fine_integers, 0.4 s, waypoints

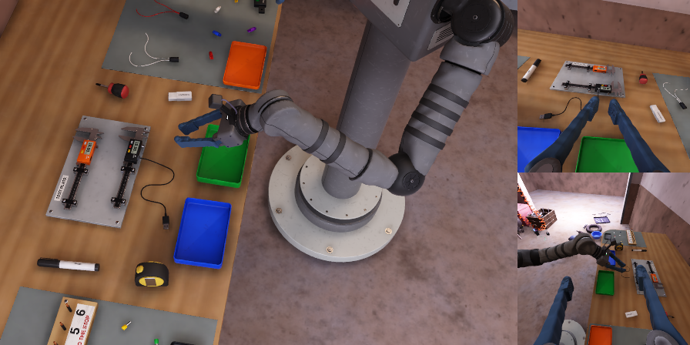R 424 -87 384, 55 64 -54, 82 -54 19, 124. L 652 4 135, 59 -57 -58, -71 -70 -3, 20. Camera 1031 728 1336, -33 -39 -86, -82 57 6
42372,-8673,38402,-21548,-13040,-13169,12400,65192,411,13459,23250,-9909,12215,1987

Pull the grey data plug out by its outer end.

42367,-8678,38397,-21526,-13043,-13164,12400,73185,-5034,2182,23363,-9361,12192,1987
